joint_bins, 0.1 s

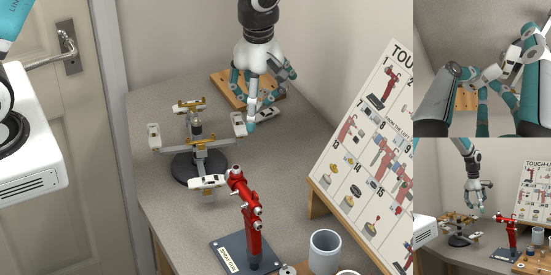R joints 0 30 104 0 46 -125, 593 5 150, 1 0 -100, -58 82 0, 26, tips 0 -20 146, 92 -30 144, 12 17 145, -12 18 145, -96 -32 142. Torso joints 759. Base. Camera 68 -989 1030, 28 70 -66, 91 -41 -4

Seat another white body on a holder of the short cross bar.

130 115 142 128 126 158 18 128 128 128 127 129 128 128 128 128 128 128 128 128 128 128 128 128 128 128
